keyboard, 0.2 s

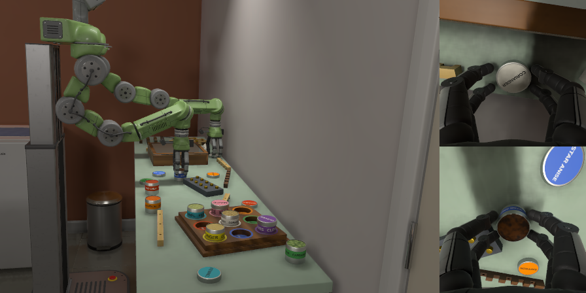R -150 470 1682, -1 100 0, -22 0 97, 44, tips 18 -29 147, 18 30 147, -18 31 147, -18 -30 147. L -10 494 2125, 0 100 -1, -36 0 93, 56, tips 18 35 146, 18 -37 146, -18 -37 146, -18 37 147. Base. Camera 515, 1 21 98, 100 -4 0

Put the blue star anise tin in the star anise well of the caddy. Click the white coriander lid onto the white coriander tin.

R> x20 thumb 0 3 0 index 0 -3 0 middle 0 -4 0 ring 0 3 0 L> f4 w1 x8 thumb 0 -2 0 index 0 3 0 middle 0 3 0 ring 0 -3 0
